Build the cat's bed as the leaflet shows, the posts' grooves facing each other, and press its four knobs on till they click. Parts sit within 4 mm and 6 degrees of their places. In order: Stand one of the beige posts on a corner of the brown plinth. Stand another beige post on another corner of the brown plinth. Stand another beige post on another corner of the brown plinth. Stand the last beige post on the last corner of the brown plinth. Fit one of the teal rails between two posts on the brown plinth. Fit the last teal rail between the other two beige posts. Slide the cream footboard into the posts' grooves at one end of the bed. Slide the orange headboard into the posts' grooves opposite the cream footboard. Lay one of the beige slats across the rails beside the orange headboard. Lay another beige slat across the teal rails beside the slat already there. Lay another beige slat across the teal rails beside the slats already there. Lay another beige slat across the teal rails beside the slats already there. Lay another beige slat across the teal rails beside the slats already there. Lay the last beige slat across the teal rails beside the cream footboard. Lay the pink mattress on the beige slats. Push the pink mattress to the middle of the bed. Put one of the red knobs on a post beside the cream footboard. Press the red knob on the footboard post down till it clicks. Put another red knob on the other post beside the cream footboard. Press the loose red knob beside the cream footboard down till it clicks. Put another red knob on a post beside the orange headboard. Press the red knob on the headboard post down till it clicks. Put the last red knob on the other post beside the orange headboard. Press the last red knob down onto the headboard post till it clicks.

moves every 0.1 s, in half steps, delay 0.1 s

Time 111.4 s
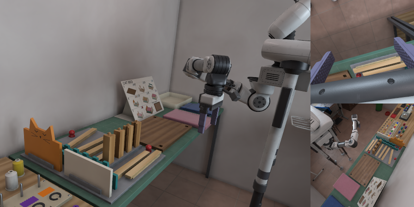C516 R556575444499600500444500417110e551531533

hold
R504496529501500502500
R508492575502498504500
R512488610504498505500
R515486622505498507500
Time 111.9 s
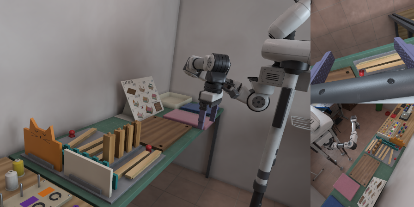C516 R558573461496600502445499417110e554530546

R513486623506498508500
R514488625505498507500
R514488625505498507500
R514486625505498507500e569500612
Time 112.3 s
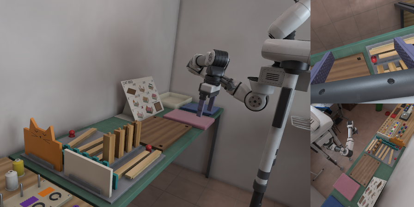C516 R561571484490599505446499416110e563531571

R514486625507498506500e586492611
R515488626507498506500e604488608
R514488625505498507500e615496603
R514486625505498507500e632496596
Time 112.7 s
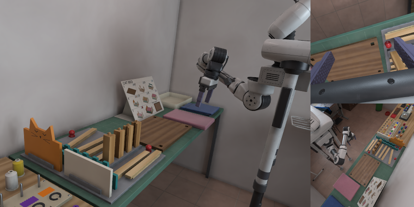C516 R563568511485599508447499415110e585530594

R514486625505498507500e642502583
R514486625506498508500e652508570
R514488625506498508500e659508552
R514488625507498506500e663506537
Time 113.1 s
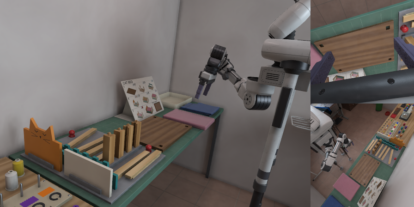C516 R566565538480597511449499414110e618531611

R513486623505498507500e662506518
R513486623506498508500e657506501
R516488624506500508500e635516490
R515488622505500507500e621516483
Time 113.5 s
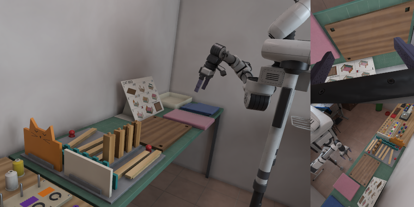C516 R569562565475596514450499413110e651534612

R513488618505498507500e597524483
R512488610505498507500e567536489
R508492579504498505500
R503498533
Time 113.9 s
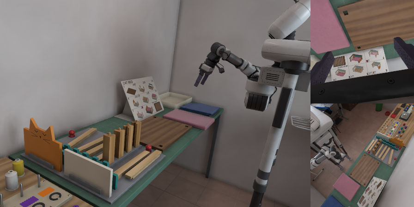C516 R572560589470594516452499412110e667541610

R500500504
hold
hold
hold
hold
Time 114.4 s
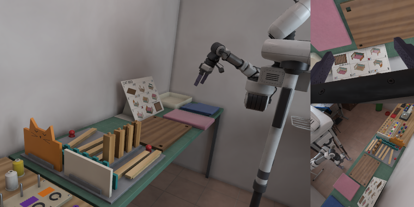C516 R572560589470594516452500412110e667541610

B501504501
B504511503
B507518505
B509524507
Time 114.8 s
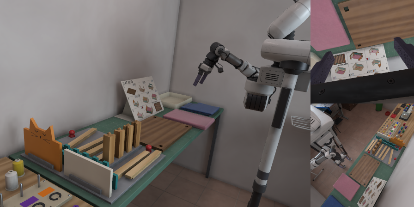C516 R568560585470594516452500412110e663541607

B510529508
B512534509
B513538510
B514540511
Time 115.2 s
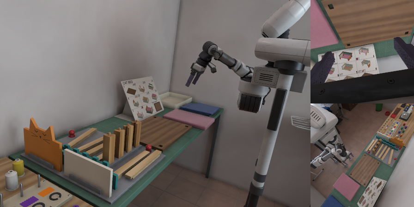C516 R553560573469594515455500411110e647541597

B514540511
B514539511
B513537510
B512535509
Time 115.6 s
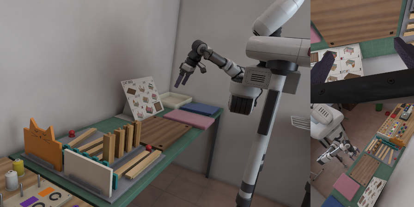C516 R536560557469594514458500409110e629541585

B511531508
B509525507
R501500502 B507519505
B504512504
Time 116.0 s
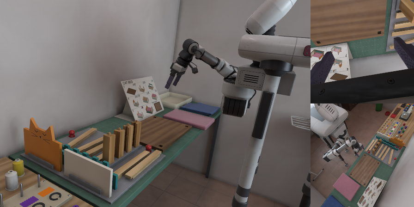C516 R525560547469594514460500408110e617541576

B502506502
hold
hold
hold
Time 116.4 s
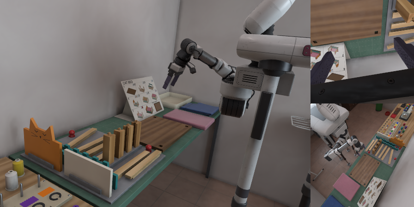C516 R523560545469594514460500408110e616541575

hold
hold
R500492500e500492500
R500476500e500476500
R500464500e500464500
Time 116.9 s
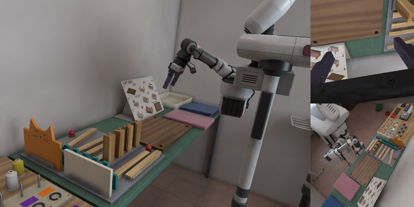C516 R523557545469594514460500408110e616539575

R500462500e500460500
R500470500e500468500
R500486500
hold
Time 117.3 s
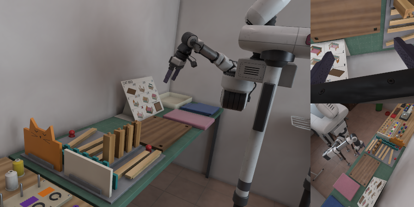C516 R523551545469594514460500408110e616532575

hold
R500498500
hold
R498498496
R493492468498500496500
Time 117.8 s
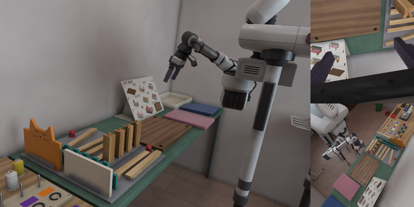C516 R523551545469594514460500408110e616532575

R485482435497502493500
R479474405496502491500
R476472388495502489500
R474470383495504489500e410412471
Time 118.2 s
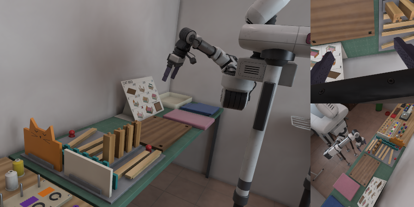C516 R520547529474596512459500409110e601518573

R474468383493504488500e397426468
R474470383493502488500e376456470
R474470383493502488500e360478468
R474470383493502490500e358486456
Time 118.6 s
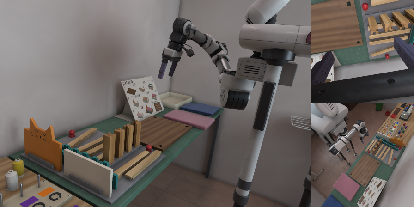C516 R514540504483598509456500410110e575507566

R474470383495504489500e365486442
R474470383495504489500e373490430
R474470383493502490500e379494421
R474472383493502490500e396490414
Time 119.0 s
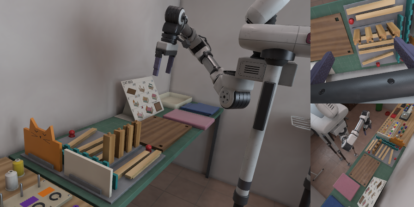C516 R508533475492600505454501411110e547504551

R474472387493502490500e407496409
R480476406494502492500e431496420
R486484430495502493500e462490440
R493490462
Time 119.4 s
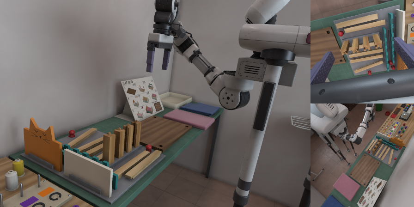C516 R504528456499600502452501412110e532502534

R496496486
hold
hold
hold
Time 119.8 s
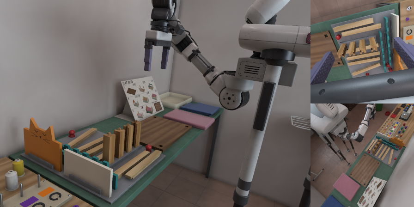C516 R504527452499600500452500412110e532501532

hold
R495516519500526500460e492524517
R490532537499554498460e503526533
R487542547499568498460e522512543
R488544549500574500500e519520544
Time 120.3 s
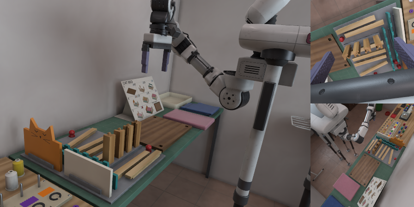C516 R502532458500600500431500428105e533505538

R488544549500576500460e518524542
R486546549500576500473
R486546549500576500500e525518539
R488544549500576500500e520524537
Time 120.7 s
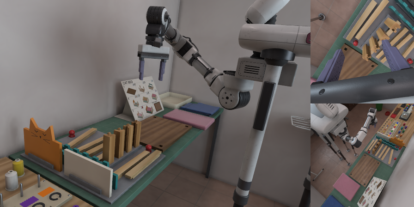C516 R499542468500600500403500477070e538509548

R485544547499574498500
R486544549499574498500e527516532
R486544549500576500500e520526533
R486546549500576500500e526518530
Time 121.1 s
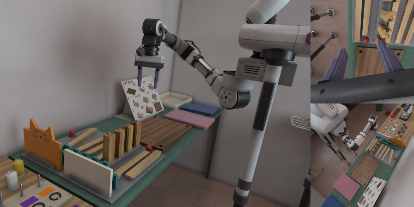C516 R496551479500600500406500533056e543514555

R486546549502576499500e532504525
R486544549502576499500e522522526
R486544549500576500500e518530527
R486546549500576500500
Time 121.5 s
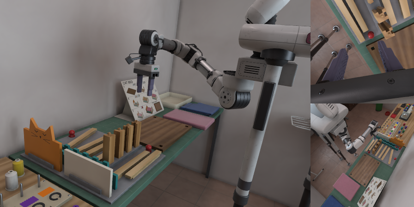C516 R493561490500600500439500579056e549518561

R485546547501576502500
R485546547503574501500e518526521
R486550549500574500500e514538522
R486560549500576500500e519524520
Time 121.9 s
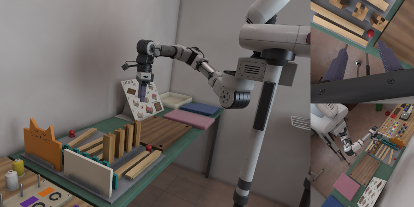C516 R490572501499600500492500600056e554523566

R487572547502574499500
R489584541500566500500
R493582529500546500500
R495568515500524500500
